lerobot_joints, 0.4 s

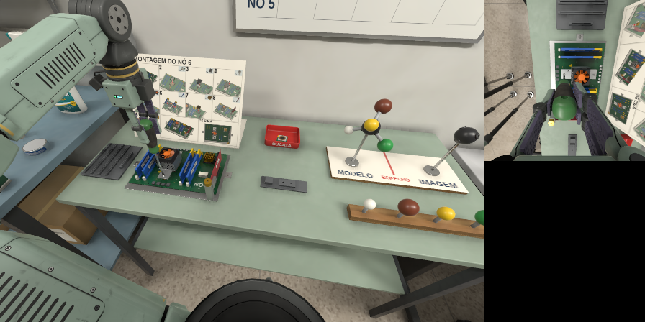R joints -88 110 75 91 70 104 -98, 621 316 198, 0 1 -100, 100 -1 0, 31. Torso joints 599. Base. Head 9 46. Camera 235 12 530, 69 10 -72, 15 -99 0
{"j1.pos": -87.6, "j2.pos": 109.7, "j3.pos": 75.1, "j4.pos": 91.1, "j5.pos": 69.7, "j6.pos": 103.8, "j7.pos": -98.0, "grip.pos": 26, "t1.pos": 598.6, "forward.pos": 0.0, "left.pos": 0.0, "turn_left.pos": 0.0, "pan.pos": 8.7, "tilt.pos": 45.8}

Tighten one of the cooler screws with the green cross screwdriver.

{"j1.pos": -87.4, "j2.pos": 107.4, "j3.pos": 73.4, "j4.pos": 91.5, "j5.pos": 71.4, "j6.pos": 105.8, "j7.pos": -45.7, "grip.pos": 18, "t1.pos": 598.1, "forward.pos": 0.0, "left.pos": 0.2, "turn_left.pos": 0.0, "pan.pos": 8.6, "tilt.pos": 45.8}
